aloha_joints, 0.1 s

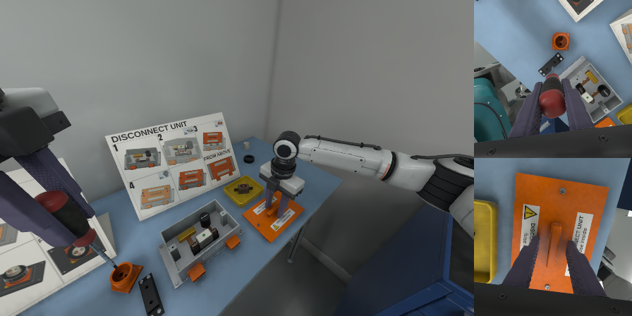R joints 82 39 -87 94 84 -89 112, 492 -192 877, 0 0 -100, -85 -53 0, 42. L joints 151 48 -115 118 134 -93 150, 320 199 1139, 1 -1 -100, 100 -4 1, 29. Torso joints 353. Base. Camera 158 -12 1340, 82 -12 -57, -14 -99 0
[2.628, 0.840, -2.011, 2.060, 2.335, -1.616, 2.612, 0.23, 1.436, 0.688, -1.515, 1.632, 1.464, -1.550, 1.955, 0.33, 0.353, 0.000, 0.000, 0.000]

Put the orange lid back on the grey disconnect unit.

[2.629, 0.840, -2.011, 2.059, 2.336, -1.616, 2.612, 0.00, 1.435, 0.688, -1.515, 1.632, 1.464, -1.550, 1.955, 0.02, 0.353, 0.000, 0.000, 0.000]
